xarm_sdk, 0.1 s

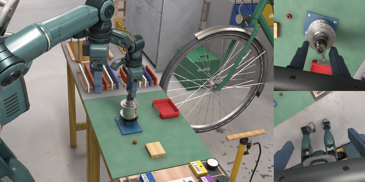R 402 -109 416, 0 0 -100, 0 -100 0, 110. L 523 215 180, 0 0 -100, -29 96 0, 42. Base. Camera 430 -971 904, 8 85 -52, 100 -6 7
right.set_servo_cartesian([402.2, -108.7, 415.8, -180.0, 0.0, -0.2])
right.set_gripper_position(850)
left.set_servo_cartesian([522.8, 215.5, 179.6, -179.9, -0.1, -163.0])
left.set_gripper_position(323)
base.move(0.0, 0.0, 0.0)

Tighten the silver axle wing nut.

right.set_servo_cartesian([401.9, -108.9, 415.6, -180.0, 0.0, -0.2])
left.set_servo_cartesian([538.5, 212.7, 190.3, -179.9, -0.1, -157.2])
base.move(0.1, 0.0, 0.0)
